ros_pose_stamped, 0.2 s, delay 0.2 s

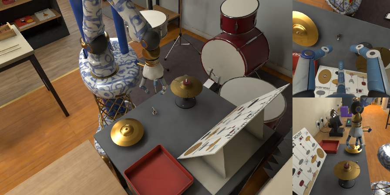R 371 185 167, 0 0 -100, -6 100 0, 52, tips 0 -34 147, 29 17 146, -29 17 146. Base. Camera 1015 -16 824, -67 16 -72, 33 94 -9
pose: {position: {x: 0.3712, y: 0.1853, z: 0.1666}, orientation: {x: -0.030, y: 1.000, z: 0.002, w: 0.001}}
gripper: {position: 0.0518}
thumb: {thumb_x: 0.0000, thumb_y: -0.0338, thumb_z: 0.1466}
index: {index_x: 0.0295, index_y: 0.0167, index_z: 0.1464}
middle: {middle_x: -0.0294, middle_y: 0.0169, middle_z: 0.1463}
base: {forward: 0.0000, left: 0.0000, turn_left: 0.000}

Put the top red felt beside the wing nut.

pose: {position: {x: 0.3659, y: 0.2780, z: 0.1874}, orientation: {x: -0.031, y: 1.000, z: 0.000, w: -0.002}}
gripper: {position: 0.0521}
thumb: {thumb_x: 0.0000, thumb_y: -0.0339, thumb_z: 0.1466}
index: {index_x: 0.0295, index_y: 0.0164, index_z: 0.1463}
middle: {middle_x: -0.0291, middle_y: 0.0165, middle_z: 0.1462}
